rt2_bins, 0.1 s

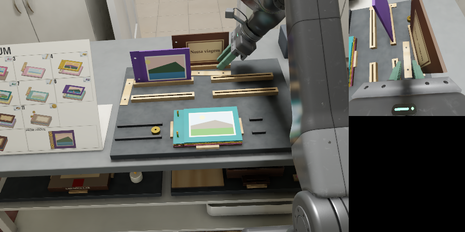R 707 105 948, 8 61 -79, 99 -13 0, 29. Base. Camera -198 222 1586, 72 4 -69, -2 -100 -8

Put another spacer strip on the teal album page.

0 128 128 122 128 128 128 187 128 128 128
